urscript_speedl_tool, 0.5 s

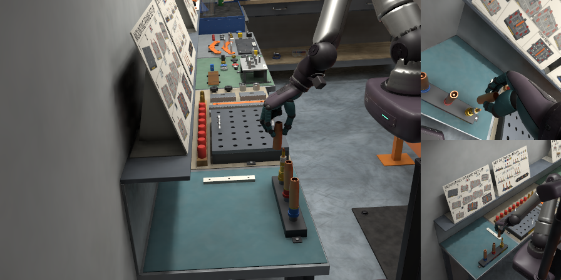R 160 543 1126, -1 100 0, -100 -1 -1, 18, tips 15 29 124, 24 62 125, 6 62 125, -10 43 56, -22 42 51. Base. Camera 753, -3 45 89, 100 6 0

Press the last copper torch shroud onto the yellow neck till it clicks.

speedl(in_tool([-0.016, -0.021, 0.020, 0.00, 0.00, 0.00]), a=5)
rq_move(248)
set_thumb([0.000, 0.000, 0.000])
set_index([0.000, 0.000, 0.000])
set_middle([0.000, 0.000, 0.000])
set_ring([0.000, 0.000, 0.000])
set_little([0.000, 0.000, 0.000])
set_base([0.000, 0.000, 0.000])
